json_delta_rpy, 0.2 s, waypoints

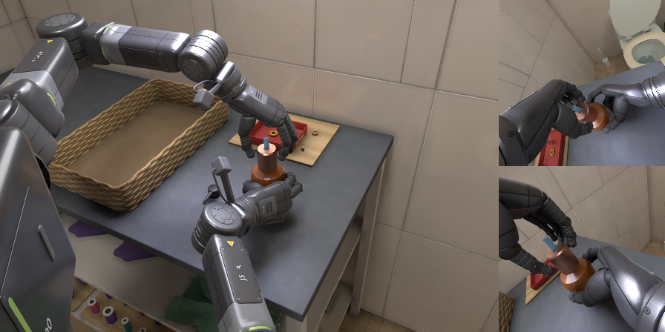R 421 318 893, 15 90 -42, 99 -16 0, 64, tips 16 8 124, 24 87 125, 6 88 125, -10 43 56, -22 42 51. L 421 318 970, 0 0 -100, -93 37 0, 47, tips 15 -16 124, 21 -77 126, 4 -78 126, -13 -77 122, -28 -79 109. Base. Camera 261 -326 1472, 15 77 -63, 97 -24 -7

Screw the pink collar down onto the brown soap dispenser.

{"right": {"position": {"x": -0.8, "y": 0.6, "z": -0.8}, "rotation": {"roll": 0.1, "pitch": 0.1, "yaw": 0.1}, "grip": 0.51, "thumb": {"thumb_x": 2.2, "thumb_y": 49.0, "thumb_z": -14.0}, "index": {"index_x": -3.0, "index_y": -25.0, "index_z": -3.8}, "middle": {"middle_x": -0.7, "middle_y": -25.9, "middle_z": -5.7}, "ring": {"ring_x": -0.2, "ring_y": 0.2, "ring_z": -0.4}, "little": {"little_x": 0.6, "little_y": -0.8, "little_z": -0.3}}, "left": {"position": {"x": 1.0, "y": 0.1, "z": 0.0}, "rotation": {"roll": -0.1, "pitch": 0.2, "yaw": 22.6}, "grip": 0.48, "thumb": {"thumb_x": 0.0, "thumb_y": -0.5, "thumb_z": 0.0}, "index": {"index_x": 0.0, "index_y": 0.2, "index_z": 0.0}, "middle": {"middle_x": -0.1, "middle_y": -0.1, "middle_z": 0.0}, "ring": {"ring_x": 0.0, "ring_y": 0.2, "ring_z": 0.0}, "little": {"little_x": 0.1, "little_y": 0.1, "little_z": 0.0}}, "base": {"forward": -0.1, "left": 0.0, "turn_left": 0.0}}
